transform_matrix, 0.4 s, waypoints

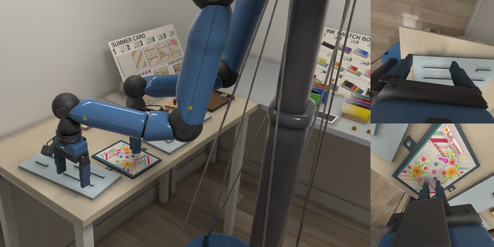R 356 91 48, 0 1 -100, 69 -72 0, 18. L 422 341 72, -1 0 -100, 97 -23 0, 94. Base. Camera -244 1160 810, 32 -82 -48, -92 -39 5
right matrix: 0.722 0.691 0.005 0.356 0.691 -0.722 0.006 0.091 0.007 -0.001 -1.000 0.048; gripper: 0.018
left matrix: 0.235 0.972 -0.005 0.422 0.972 -0.235 -0.001 0.341 -0.002 -0.005 -1.000 0.072; gripper: 0.094
base: 0.000 0.000 0.000

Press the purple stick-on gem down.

right matrix: 0.904 0.428 0.007 0.335 0.428 -0.904 0.005 0.018 0.009 -0.002 -1.000 0.078; gripper: 0.073
left matrix: 0.234 0.972 -0.005 0.422 0.972 -0.234 0.000 0.341 -0.001 -0.005 -1.000 0.072
